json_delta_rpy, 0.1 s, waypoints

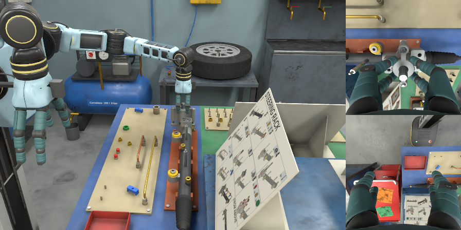R 309 -361 411, 0 0 -100, 0 100 0, 112, tips 19 -66 131, 19 66 131, -19 66 131, -19 -66 131. L 562 309 141, 0 0 -100, 0 100 0, 21, tips 19 19 129, 19 -19 130, -19 -19 130, -19 20 130. Base. Camera 594 -893 757, -5 88 -47, 100 6 0

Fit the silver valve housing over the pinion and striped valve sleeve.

{"right": {"position": {"x": -0.4, "y": 0.8, "z": 0.2}, "rotation": {"roll": 0.0, "pitch": -0.1, "yaw": 0.0}}, "left": {"position": {"x": -0.8, "y": 0.0, "z": -9.0}, "rotation": {"roll": -0.1, "pitch": 0.1, "yaw": 0.1}, "grip": 0.06, "thumb": {"thumb_x": -1.5, "thumb_y": -19.7, "thumb_z": -8.6}, "index": {"index_x": 3.0, "index_y": 32.0, "index_z": -18.0}, "middle": {"middle_x": 3.0, "middle_y": 34.0, "middle_z": -20.0}, "ring": {"ring_x": 3.0, "ring_y": -35.0, "ring_z": -21.0}}, "base": {"forward": 0.1, "left": -0.4, "turn_left": 0.0}}
